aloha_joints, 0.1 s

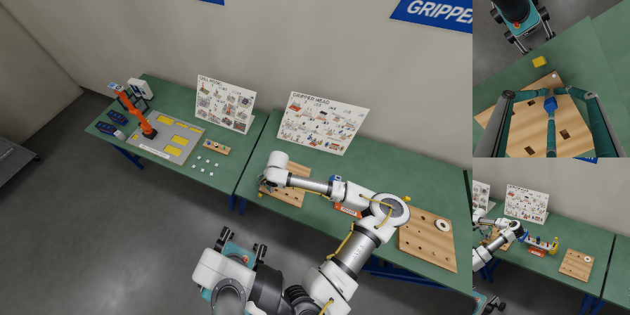R joints 105 27 -104 123 92 -77 64, 476 -1 37, 0 0 -100, 86 50 0, 12, tips 0 -12 199, 11 6 199, -12 7 199. Torso joints 285. Base. Camera 115 21 971, 43 20 -88, 41 -91 0
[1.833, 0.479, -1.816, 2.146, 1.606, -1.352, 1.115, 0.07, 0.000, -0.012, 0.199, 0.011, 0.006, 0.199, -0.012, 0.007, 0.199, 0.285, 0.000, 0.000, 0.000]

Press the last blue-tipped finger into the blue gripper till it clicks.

[1.849, 0.482, -1.800, 2.146, 1.630, -1.364, 1.111, 0.00, 0.000, -0.005, 0.196, 0.002, 0.001, 0.196, -0.001, 0.001, 0.195, 0.285, 0.000, 0.000, 0.000]
